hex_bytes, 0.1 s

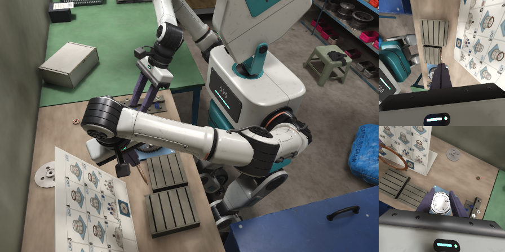R -140 635 645, -40 88 -25, -56 -2 83, 47. L -119 605 414, 8 95 30, -87 21 -44, 1. Base. Camera 855, 3 74 67, 100 -5 0

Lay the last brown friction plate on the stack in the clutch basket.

83A7AE8248088C4783A1977A83D83A85E761779FFC800800800
